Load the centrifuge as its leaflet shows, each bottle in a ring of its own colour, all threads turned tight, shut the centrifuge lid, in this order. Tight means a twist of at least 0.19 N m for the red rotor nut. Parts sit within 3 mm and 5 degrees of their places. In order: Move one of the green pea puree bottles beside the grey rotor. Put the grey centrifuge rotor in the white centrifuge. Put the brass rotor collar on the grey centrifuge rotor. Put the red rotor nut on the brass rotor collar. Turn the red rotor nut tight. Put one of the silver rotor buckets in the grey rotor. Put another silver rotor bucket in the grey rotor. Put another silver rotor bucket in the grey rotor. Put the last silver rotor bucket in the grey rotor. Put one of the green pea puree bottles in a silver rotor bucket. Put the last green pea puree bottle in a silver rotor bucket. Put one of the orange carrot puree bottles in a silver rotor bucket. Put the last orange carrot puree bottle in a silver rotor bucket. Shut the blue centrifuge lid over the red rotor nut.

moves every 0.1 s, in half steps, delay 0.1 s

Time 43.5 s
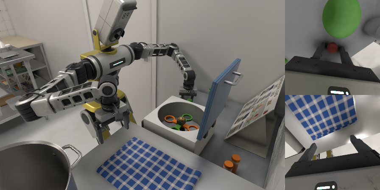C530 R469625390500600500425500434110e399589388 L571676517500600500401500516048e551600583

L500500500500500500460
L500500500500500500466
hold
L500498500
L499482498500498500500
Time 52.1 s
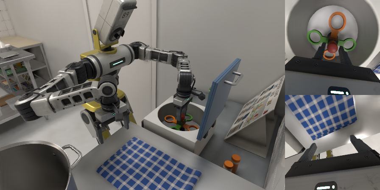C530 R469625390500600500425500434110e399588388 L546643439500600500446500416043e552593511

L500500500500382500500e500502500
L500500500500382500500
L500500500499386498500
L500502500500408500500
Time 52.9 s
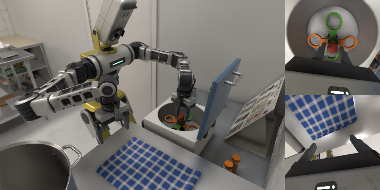C530 R469625390500600500424500434110e399588388 L546643439500600500566500425043e551594511

hold
L500500500500500500460
L500500500500500500460
L500500500500500500462
hold
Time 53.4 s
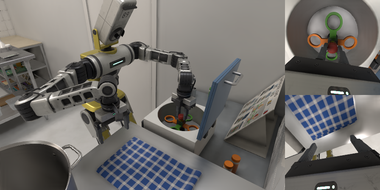C530 R469625390500600500425500434110e399588388 L546643439500600500566500425031e551595511

L500500500500512500500
L500500500500534500500
L500500500500562500500
L500500500500592500500e501492502
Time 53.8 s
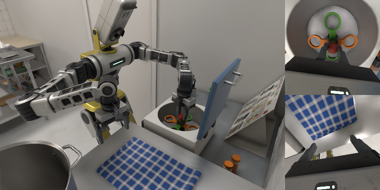C530 R469625390500600500424500434110e399588388 L546643439500600500557500418031e551595511

L498500501500612500500
L498500501500618500500
L498500501500620500500
L498500501500620500500e501494502
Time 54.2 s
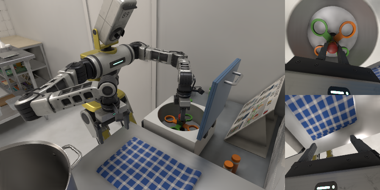C530 R469625390500600500424500434110e399588388 L546643439500600500495500400031e552594511

L498500501500620500500
L498500501500620500500
L498500501501620502500
L498500501501618502500e500494500
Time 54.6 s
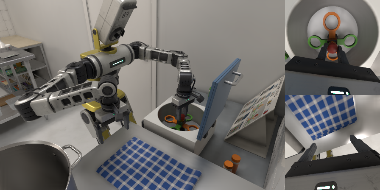C530 R469625390500600500425500434110e399588388 L546643439500600500413500451031e552593511

L499500503500618500500
L499500503500620500500
L499500503501620502500
L499500503500620500500e502494503
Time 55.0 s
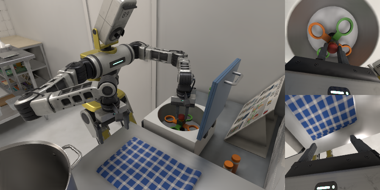C530 R469625390500600500424500434110e399588388 L546644439500600500407500537031e552592511

L499500503500618500500
L501500502502618499500
L501500502500620500500
L501500502500620500500e501496502
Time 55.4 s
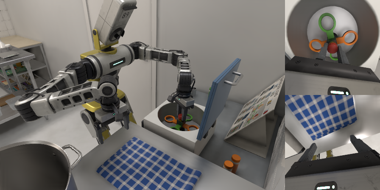C530 R469625390500600500424500434110e399588388 L545644439500600500459500591031e552592511

L501500502502618499500
L501500502500618500500
L501500502500620500500e501492502
L501500502500620500500
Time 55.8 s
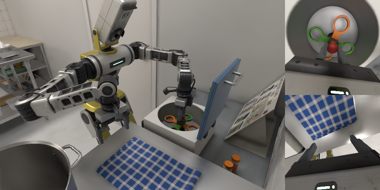C530 R469625390500600500424500434110e399588388 L545644439500600500545500589031e552591511

L500500500500604500500
L500500500500578500500
L500500500500548500500
L500500500500520500500
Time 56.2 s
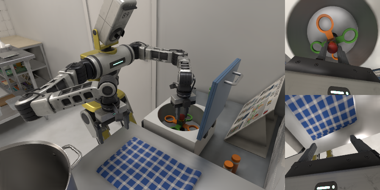C530 R469625390500600500425500434110e399588388 L546644439500600500596500529031e552591511

hold
hold
L500500500500500500512
hold
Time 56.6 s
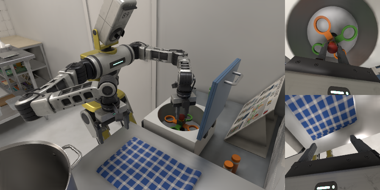C530 R469625390500600500425500434110e399588388 L546644439500600500599500514031e552591511

hold
hold
L500500500500496500500
L500500500500478500500
L500500500500456500500
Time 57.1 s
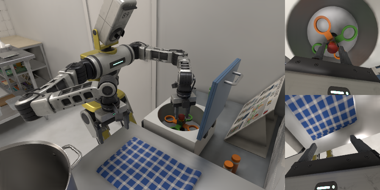C530 R469625390500600500425500434110e399588388 L546644439500600500599500515043e552591511

L500500500500422500500e500498500
L500500500500396500500
L500500500500384500500
L500500500500382500500e499500496
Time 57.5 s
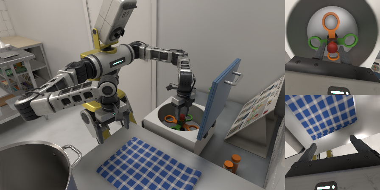C530 R469625390500600500425500434110e399588388 L546643439500600500577500564043e552591511

L500500500502380499500
L500500500500380500500
L500500500500380500500e500502500
L500500500500382500500
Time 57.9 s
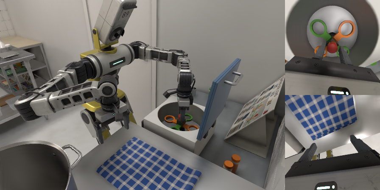C530 R469625390500600500425500434110e399588388 L546644439500600500499500600043e552592511

L499500498500382500500
L500500500500380500500e500498500
L501500502500380500500
L501500502500382500500
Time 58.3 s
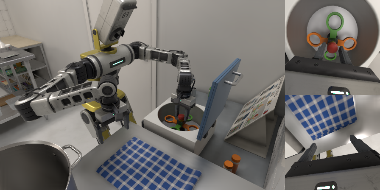C530 R469625390500600500424500434110e399588388 L546644439500600500421500562043e552592511

L500500500501382502500
L499500498500380500500e499500498
L499500498500380500500
L500500500500382500500
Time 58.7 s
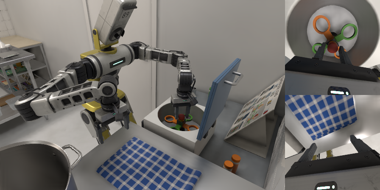C530 R469625390500600500424500434110e399588388 L546644439500600500401500489043e552593511

L500500500500382500500e500500500
L500500500500380500500
L500498500500380500500
L500500500500382500500
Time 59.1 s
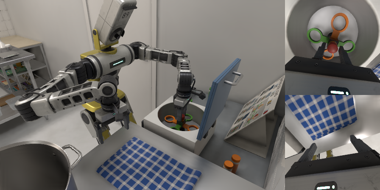C530 R469625390500600500425500434110e399588388 L546644439500600500456500410043e552593511

L500500500500382500500e501502504
L500502500500384500500
L500500500500408500500
L500500500500438500500
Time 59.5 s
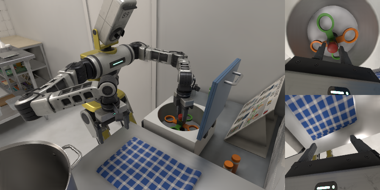C530 R469625390500600500425500434110e399588388 L546643439500600500541500409043e552594511

L500500500500468500500
hold
hold
L500500500500500500500
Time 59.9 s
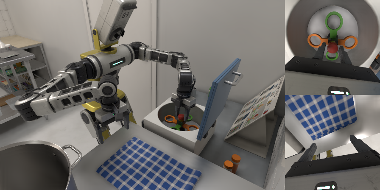C530 R469625390500600500425500434110e399588388 L546644439500600500566500425043e551595511

hold
L500500500500500500460
L500500500500500500460
L500500500500500500468
hold
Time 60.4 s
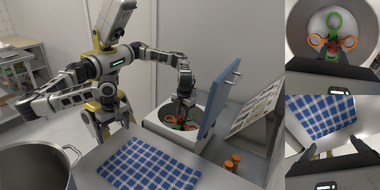C530 R469625390500600500424500434110e399588388 L546644439500600500566500425031e551595511

L500500500500504500500
L500500500500522500500
L500500500500546500500
L498500501500578500500e501494502
L498500501500604500500
